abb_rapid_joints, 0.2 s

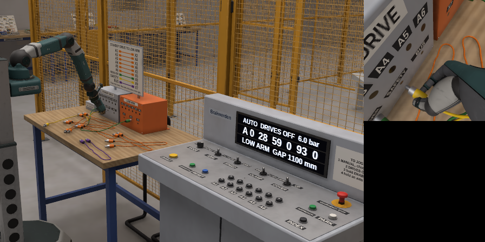R joints -16 71 86 -2 113, 659 193 914, 38 68 -63, 17 -72 -68, 5, tips 17 33 124, 15 61 125, 7 45 63. Torso joints 867. Base. Camera -905 -2778 1824, 58 76 -28, 80 -60 2
MoveAbsJ [-15.5,70.6,86.4,-2.2,112.7], vmax, fine, tool0;
g_MoveTo 5.3;
Set_thumb [17.1,32.8,123.8];
Set_index [15.4,61.2,125.3];
Set_middle [6.9,45.0,62.9];
Set_torso [867.2];
Set_base [0.0,0.0,0.0];

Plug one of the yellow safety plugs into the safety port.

MoveAbsJ [-15.5,71.0,87.5,-6.9,113.7], vmax, fine, tool0;
g_MoveTo 0.0;
Set_thumb [17.7,55.6,114.8];
Set_index [20.4,36.4,115.2];
Set_middle [6.9,44.9,63.3];
